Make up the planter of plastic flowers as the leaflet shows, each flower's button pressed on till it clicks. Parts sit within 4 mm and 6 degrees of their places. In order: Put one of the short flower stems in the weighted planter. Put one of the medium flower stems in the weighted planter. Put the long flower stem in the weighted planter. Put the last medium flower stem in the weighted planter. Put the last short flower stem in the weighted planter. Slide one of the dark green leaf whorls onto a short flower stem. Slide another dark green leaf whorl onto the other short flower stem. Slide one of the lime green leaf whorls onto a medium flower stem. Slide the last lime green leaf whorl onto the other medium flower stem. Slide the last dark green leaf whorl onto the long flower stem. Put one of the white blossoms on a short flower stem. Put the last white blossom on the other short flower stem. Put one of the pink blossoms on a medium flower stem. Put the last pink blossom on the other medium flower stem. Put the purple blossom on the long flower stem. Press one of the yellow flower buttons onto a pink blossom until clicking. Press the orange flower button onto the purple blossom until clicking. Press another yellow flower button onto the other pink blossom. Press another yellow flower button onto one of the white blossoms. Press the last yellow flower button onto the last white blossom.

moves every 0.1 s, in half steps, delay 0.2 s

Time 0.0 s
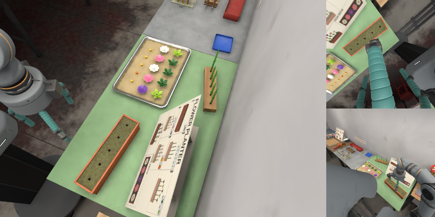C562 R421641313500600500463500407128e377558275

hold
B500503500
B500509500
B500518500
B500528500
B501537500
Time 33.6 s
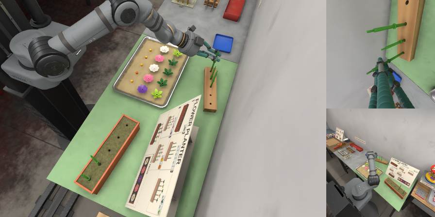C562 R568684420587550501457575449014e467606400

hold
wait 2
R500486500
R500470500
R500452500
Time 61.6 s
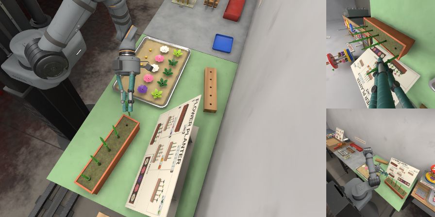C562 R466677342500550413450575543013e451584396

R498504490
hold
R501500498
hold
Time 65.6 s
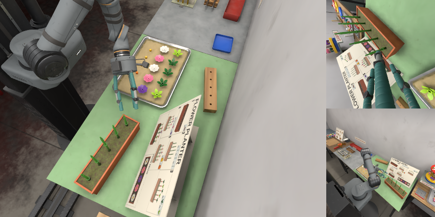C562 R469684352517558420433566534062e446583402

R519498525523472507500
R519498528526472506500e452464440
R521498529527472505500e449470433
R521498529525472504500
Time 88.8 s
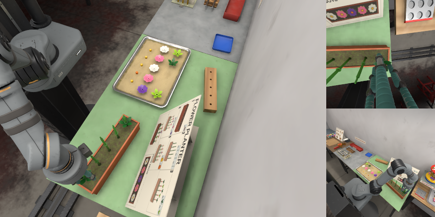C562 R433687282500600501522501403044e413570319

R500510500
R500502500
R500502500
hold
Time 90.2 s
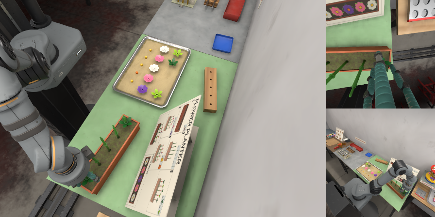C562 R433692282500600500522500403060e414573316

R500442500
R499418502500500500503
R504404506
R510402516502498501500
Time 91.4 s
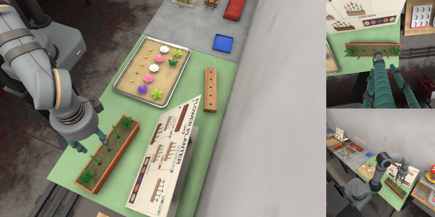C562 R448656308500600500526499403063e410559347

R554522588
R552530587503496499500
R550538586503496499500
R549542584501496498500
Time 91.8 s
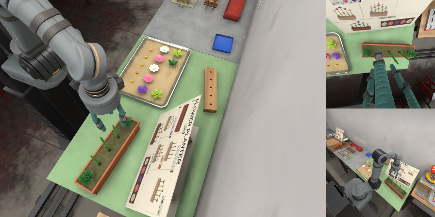C562 R458660325500600500529500404063e415558354

R550544582501496498500
R549548581500496500500
R547550580500496500500
R548552578501496498500
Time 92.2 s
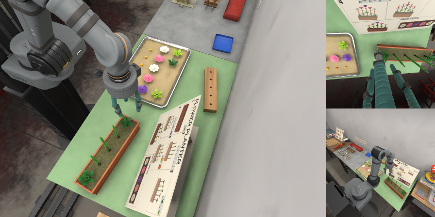C562 R470671346499600500532500405063e428560361

R546554577501496498500
R545556575501496498500
R547558576501496498500
R547558576501496498500
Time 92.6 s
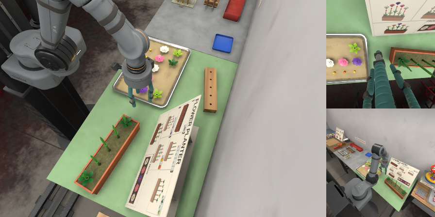C562 R480683363499600500534500406063e444564369

R545558575501496498500
R543556569
R536552557502498496500
R527546543502498496500
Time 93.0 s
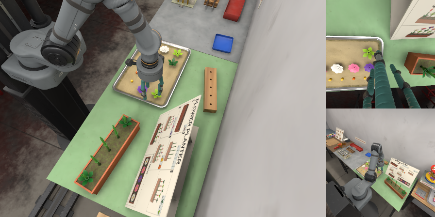C562 R490696379499600500537500407063e459572379

R515534523501498498500
R506520510
R504510502
hold
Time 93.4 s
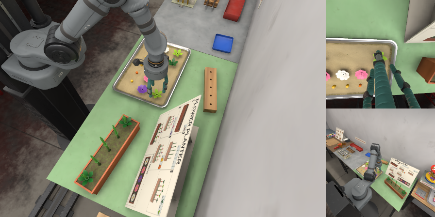C562 R494704385499600500538500407063e466578384

hold
R500500500
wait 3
R500508500
R500518500
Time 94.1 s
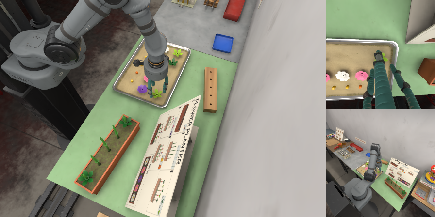C562 R494704385500600500538500407063e466578384

R500528500
R500532500
R500526500
R500516500
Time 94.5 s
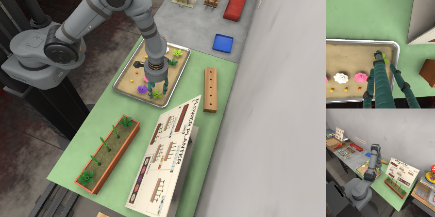C562 R494709385499600500538501407063e470582384

hold
R500502500
hold
R500500500500498500476
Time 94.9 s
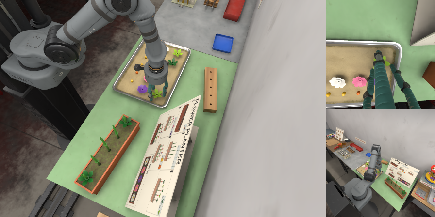C562 R494712385500600500538501407063e471584384

hold
hold
hold
hold
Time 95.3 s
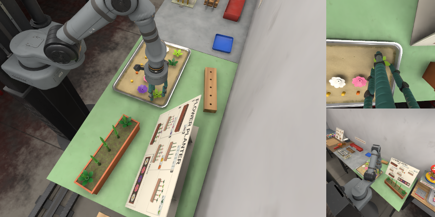C562 R494712385500600500539501408053e471584384

hold
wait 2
R500500500500500500492
hold
hold
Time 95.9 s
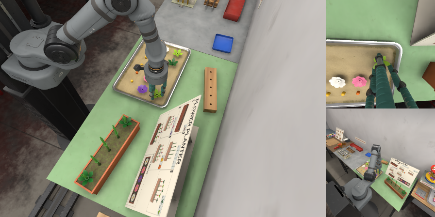C562 R494712385500600500539501408044e471584384

hold
hold
R499486497500502500500
R496470491
R484450474500504500500
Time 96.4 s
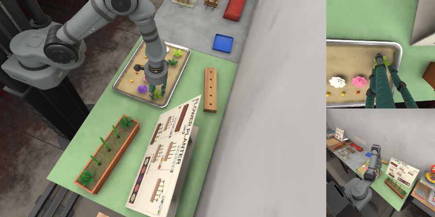C562 R494711385500600500538500408044e470583384

R475436456500508500500
R467430441500510500500
R461430431499512502500
R459432427499512502500
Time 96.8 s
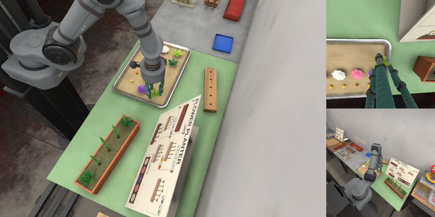C562 R489698377501600500534500406044e459573377

R459434427499512502500
R459434427501512503500
R458434425501512503500
R459436423499512502500
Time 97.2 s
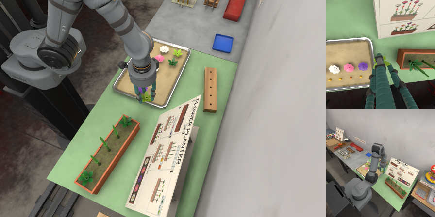C562 R480683361501600501525500403044e442564368

R459436423499514502500
R457440422499514502500
R456444419499514502500
R455454416499514502500
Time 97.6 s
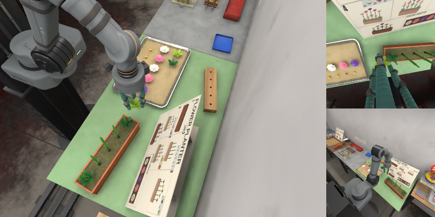C562 R473670347501600501516500401044e430560363

R453464416499514502500
R458480425499512502500
R465494437499510502500
R479504458499508502500
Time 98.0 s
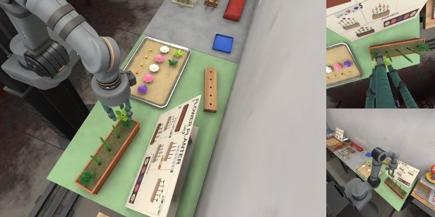C562 R463661329501600500506500400044e419558357

R489508477
R496506491
hold
R500500500
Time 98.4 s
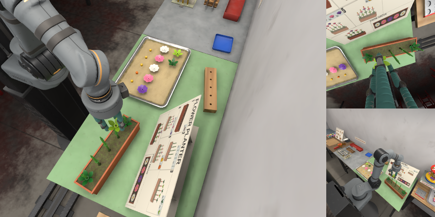C562 R458662321500600500502500400044e418559352

hold
hold
R500500500
hold
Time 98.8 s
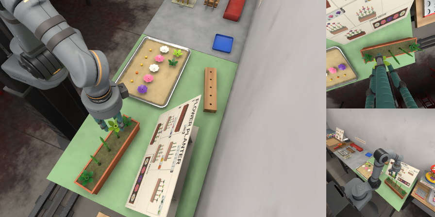C562 R458662321500600500502500400044e418559352

hold
R492504507
R481508515
R480514517
R484522514
R492530507
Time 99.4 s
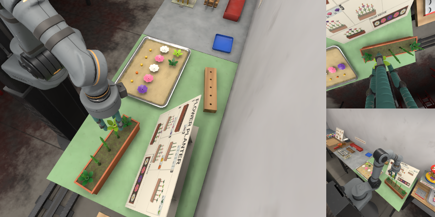C562 R456663323500600500502500400044e416558354

R497536501
R500546500
R500554500
R500558500
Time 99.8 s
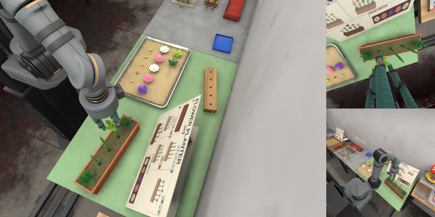C562 R454669324500600500502500400044e417559352

R500556500
R500542500
R500524500
R499510502
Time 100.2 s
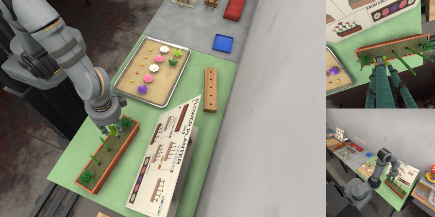C562 R454683324500600500502500400044e426562346

hold
hold
hold
R501502498500500500516
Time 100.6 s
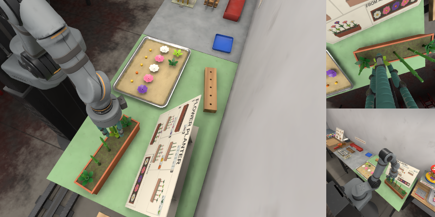C562 R454685324500600500502500400044e427563345

hold
hold
hold
hold
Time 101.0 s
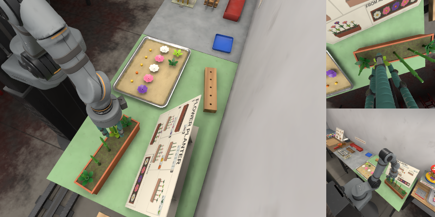C562 R454685324500600500502500400049e427563345

hold
R500500500
hold
hold
R500484500
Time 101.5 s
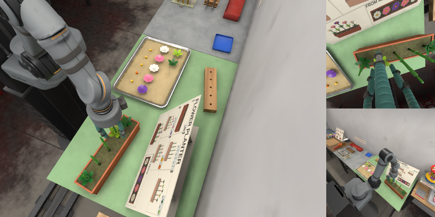C562 R454685324500600500502500400060e427563345

R501466503
R502440505
R505422512502502501503
R516430531
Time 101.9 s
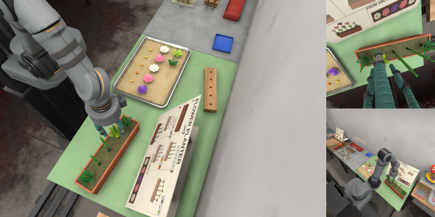C562 R454680325500600500502500400060e425561347

R527452552500504500500
R540484572499508502500
R548508590501508503500
R552524596502508501500
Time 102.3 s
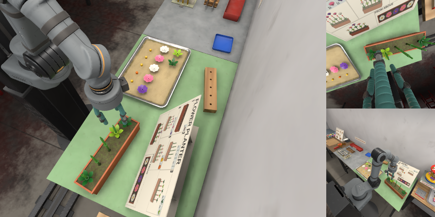C562 R459667332501600500499500400063e417558357

R552528596501510498500
R549526597501510498500
R549526597503508499500
R551528598503508499500
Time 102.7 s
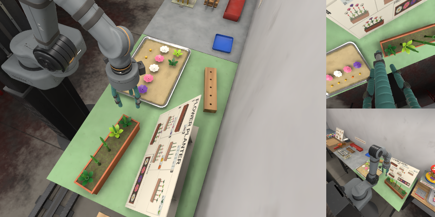C562 R470672353500600500492500400063e426558366

R551528598500508500500
R551526598501508498500
R551526598501510498500
R550526595501510498500
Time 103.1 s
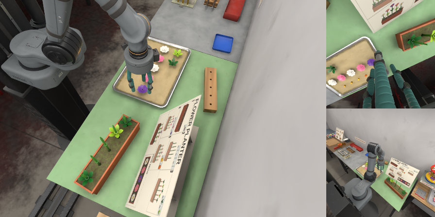C562 R482678377499600500485500401063e442562380

R552526596501508498500
R552526596501508498500
R552526596501508498500
R552526596502510496500
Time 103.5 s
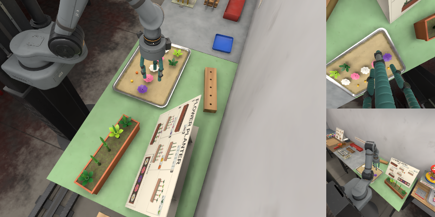C562 R492684396499600499478499402063e451566390

R550526595502510496500
R550528595503508499500
R552528596503508499500
R553526594501508498500
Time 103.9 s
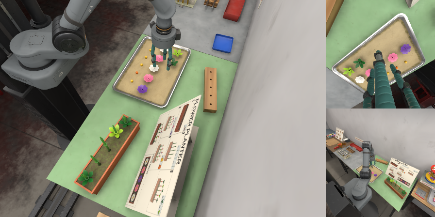C562 R503690417499600499471499404063e461573405

R553526594502508496500
R552528596502508496500
R551528593501508498500
R545528579501508498500
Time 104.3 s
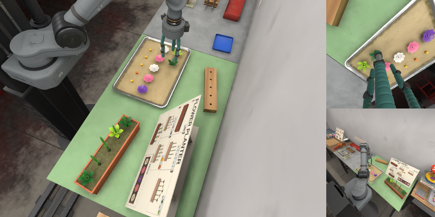C562 R515697440499600500465500406063e471588423

R536530561502506496500
R522524536502504496500
R513518514
R508510502
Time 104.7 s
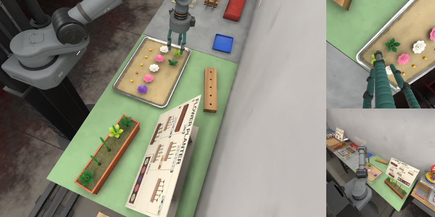C562 R522703454499600500460499408063e476602432

R504504500
hold
R500500500
hold
hold
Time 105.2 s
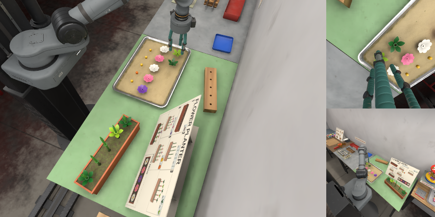C562 R523704455500600500460500408063e476603433

hold
R500508500
R500518500
R500528500
R500532500
R500526500
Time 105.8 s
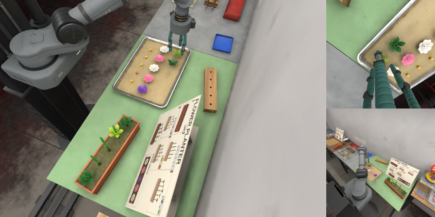C562 R523707455500600500460500408063e477605433

R502516501
hold
hold
hold
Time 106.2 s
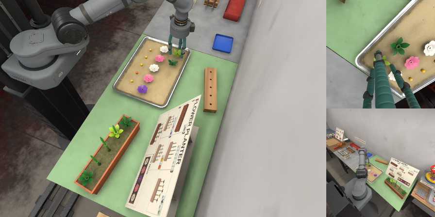C562 R523712455500600500460500408063e477607433

R500502500500500500476
hold
hold
hold
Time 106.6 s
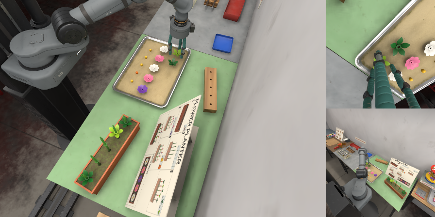C562 R523712455500600501460501408061e477607433

hold
hold
hold
hold
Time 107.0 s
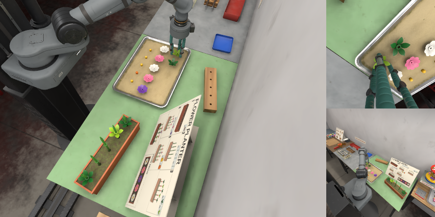C562 R523712455500600500460500408044e477607433

R500500500500500500490
hold
hold
hold
hold
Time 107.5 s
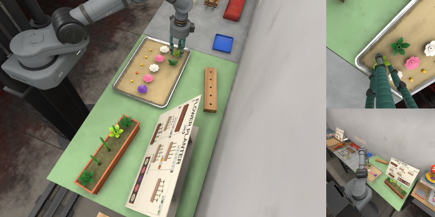C562 R523712455500600500460500408044e477607433

R499486497
R497470492
R487452473500498500500
R475442452499496502500
R464446430499494502500
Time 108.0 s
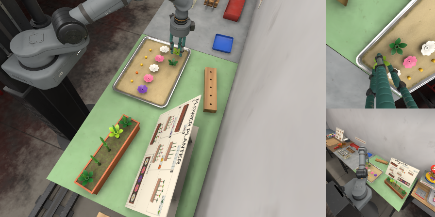C562 R522706452501600500460501408044e476601431

R458456416499494502500
R454464409499494502500
R452466408498492504500
R452468408498492504500
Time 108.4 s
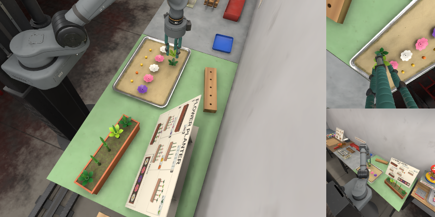C562 R515697438502600501464501407044e471588422

R453468407499494502500
R453470407499494502500
R453468407498494504500
R455468408498492504500
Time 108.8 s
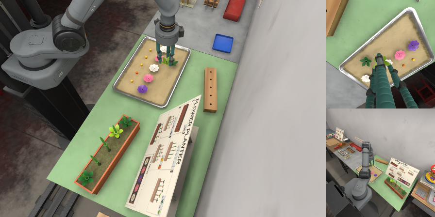C562 R505689418502600501469501405044e464576408

R455470408499492502500
R455470408499494502500
R455468408499494502500
R453468407498494504500
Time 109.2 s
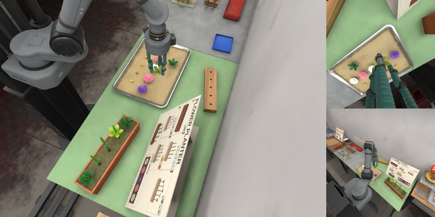C562 R494682395501600501475501403044e451566391

R453468407498494504500
R455468408499492502500
R455468408499492502500
R455468408499494502500
